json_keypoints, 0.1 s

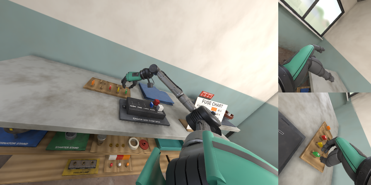R 544 -581 832, 29 -34 -89, 76 65 1, 18, tips 15 30 124, 24 63 125, 7 64 125, -10 40 66, -22 39 60. L 567 79 1000, 77 -64 -2, -63 -75 -20, 96, tips 15 12 123, 24 -105 124, 6 -106 125, -10 -40 66, -21 -39 60. Base. Head -59 14. Camera 235 -80 1095, 35 -84 -42, -79 -51 35
{"right": {"points": [508.4, -540.3, 939.6, 529.1, -593.1, 832.1, 558.4, -568.1, 832.3], "thumb": [15.2, 30.1, 123.9], "index": [23.8, 63.4, 125.4], "middle": [6.7, 63.6, 125.5], "ring": [-9.8, 40.1, 65.8], "little": [-21.7, 39.0, 59.7]}, "left": {"points": [474.8, 155.5, 1001.9, 530.4, 35.2, 988.2, 603.5, 122.2, 1011.2], "thumb": [15.1, 12.3, 123.0], "index": [23.9, -105.4, 124.4], "middle": [5.9, -106.2, 125.3], "ring": [-10.1, -40.3, 66.2], "little": [-21.3, -39.5, 59.7]}, "base": [0.0, 0.0, 0.000], "head": [-1.037, 0.241]}

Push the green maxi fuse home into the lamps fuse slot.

{"right": {"points": [508.5, -541.8, 925.8, 529.5, -594.4, 818.3, 558.6, -569.2, 818.6], "thumb": [15.3, 29.8, 124.0], "index": [23.6, 62.9, 125.6], "middle": [6.7, 63.7, 125.5], "ring": [-9.8, 40.2, 65.6], "little": [-21.4, 38.9, 59.0]}, "left": {"points": [474.7, 155.6, 1001.7, 530.3, 35.3, 988.0, 603.4, 122.4, 1010.9], "thumb": [15.0, 12.0, 123.1], "index": [23.1, -105.7, 124.2], "ring": [-10.5, -40.8, 66.3], "little": [-21.5, -38.8, 60.3]}, "base": [0.1, 0.0, 0.000]}
